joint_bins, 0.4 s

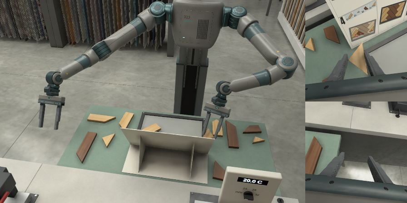R joints 50 48 -22 39 -117 55 -29, 778 -717 957, 62 -2 -79, -3 -100 0, 76. L joints 70 38 -95 108 -140 61 62, 666 131 928, 50 -18 -85, -34 -94 -1, 53. Torso joints 837. Base. Camera 1749 7 1953, -78 -13 -61, -17 99 0

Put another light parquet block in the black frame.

128 128 128 128 128 128 128 152 135 122 115 120 148 98 77 94 128 128 128 128
